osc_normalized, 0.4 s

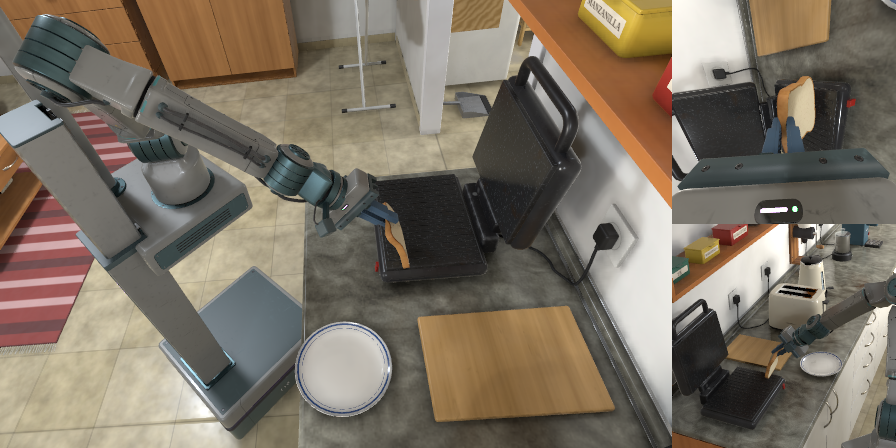R 222 -552 183, 54 -53 -66, -47 46 -76, 7. Camera -201 -891 783, 43 51 -74, 68 -72 -10

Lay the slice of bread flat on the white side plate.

[-0.494, -0.225, -0.002, -0.011, -0.007, 0.002, 0.85]
